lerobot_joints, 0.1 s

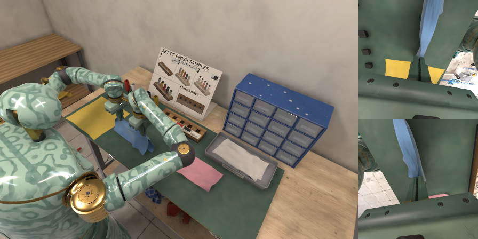R joints 103 27 -80 107 -127 125 128, 446 -82 116, -1 0 -100, 100 -1 -1, 2. L joints 104 26 -82 107 -126 122 129, 445 74 115, 0 0 -100, -100 1 0, 3. Torso joints 273. Base. Camera 14 -582 884, 57 39 -72, 61 -79 5
{"right_j1.pos": 103.2, "right_j2.pos": 26.8, "right_j3.pos": -80.0, "right_j4.pos": 107.1, "right_j5.pos": -127.4, "right_j6.pos": 124.9, "right_j7.pos": 128.2, "right_grip.pos": 2, "left_j1.pos": 104.4, "left_j2.pos": 25.7, "left_j3.pos": -81.5, "left_j4.pos": 106.8, "left_j5.pos": -125.6, "left_j6.pos": 122.5, "left_j7.pos": 129.2, "left_grip.pos": 2, "t1.pos": 272.6, "forward.pos": 0.0, "left.pos": 0.0, "turn_left.pos": 0.0}

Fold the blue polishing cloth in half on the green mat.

{"right_j1.pos": 101.9, "right_j2.pos": 26.2, "right_j3.pos": -81.5, "right_j4.pos": 103.1, "right_j5.pos": -128.7, "right_j6.pos": 122.5, "right_j7.pos": 125.7, "right_grip.pos": 4, "left_j1.pos": 103.0, "left_j2.pos": 25.0, "left_j3.pos": -83.1, "left_j4.pos": 102.8, "left_j5.pos": -126.8, "left_j6.pos": 120.2, "left_j7.pos": 126.9, "left_grip.pos": 5, "t1.pos": 272.5, "forward.pos": 0.0, "left.pos": 0.0, "turn_left.pos": 0.0}
